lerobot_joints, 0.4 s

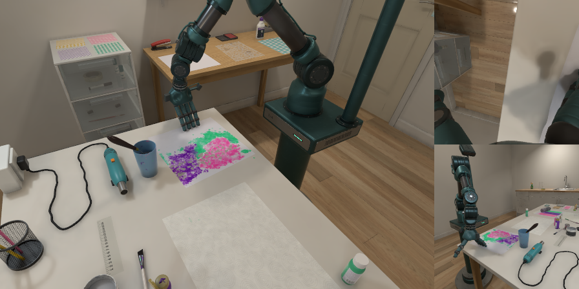R joints 21 40 112 11 22 -124, 514 -254 20, 3 -20 -98, -15 97 -20, 126, tips 0 -103 124, 35 103 128, 12 103 129, -12 102 129, -35 103 128. Camera 860 700 667, -38 -67 -63, -87 49 2
{"j1.pos": 21.2, "j2.pos": 40.1, "j3.pos": 111.7, "j4.pos": 10.8, "j5.pos": 22.0, "j6.pos": -124.3, "grip.pos": 100, "thumb_x.pos": 0.0, "thumb_y.pos": -102.7, "thumb_z.pos": 124.4, "index_x.pos": 34.5, "index_y.pos": 102.7, "index_z.pos": 128.4, "middle_x.pos": 11.5, "middle_y.pos": 103.2, "middle_z.pos": 128.5, "ring_x.pos": -11.5, "ring_y.pos": 101.7, "ring_z.pos": 128.9, "little_x.pos": -34.5, "little_y.pos": 102.7, "little_z.pos": 128.3}

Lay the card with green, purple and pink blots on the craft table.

{"j1.pos": 24.2, "j2.pos": 41.0, "j3.pos": 109.5, "j4.pos": 10.9, "j5.pos": 22.9, "j6.pos": -125.1, "grip.pos": 100, "thumb_x.pos": 0.0, "thumb_y.pos": -103.5, "thumb_z.pos": 124.6, "index_x.pos": 34.5, "index_y.pos": 102.4, "index_z.pos": 128.7, "middle_x.pos": 11.5, "middle_y.pos": 105.3, "middle_z.pos": 123.4, "ring_x.pos": -11.5, "ring_y.pos": 103.3, "ring_z.pos": 127.5, "little_x.pos": -34.5, "little_y.pos": 102.3, "little_z.pos": 128.8}
